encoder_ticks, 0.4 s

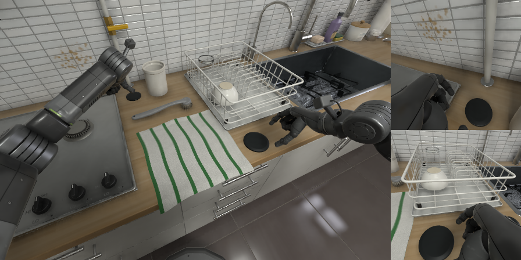R joints 34 70 -30 120 68 -56 57, 461 -254 244, 5 51 -86, 100 -10 0, 50, tips 15 2 124, 15 91 125, 6 43 74, -10 40 66, -21 39 60. L joints 73 29 -57 69 24 -89 105, 689 292 245, 38 -14 -91, -35 -94 0, 39, tips 15 -10 115, 15 -84 116, 6 -44 74, -10 -40 66, -21 -39 60. Torso joints 285. Base. Head 0 45. Camera 96 -1 655, 67 0 -74, 0 -100 0
2439,2842,1711,3413,2818,1412,2698,50,15,2,124,15,91,125,6,43,74,-10,40,66,-21,39,60,2874,2379,1398,2833,2322,1038,3239,39,15,-10,115,15,-84,116,6,-44,74,-10,-40,66,-21,-39,60,285,0,0,2048,2050,2560

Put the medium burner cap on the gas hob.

2439,2842,1711,3413,2818,1412,2698,50,15,2,124,15,91,125,6,43,74,-10,40,66,-21,39,59,2884,2302,1387,2679,2296,1125,3225,39,15,-9,115,15,-84,116,6,-44,74,-10,-40,65,-21,-39,59,285,0,0,2048,2050,2560
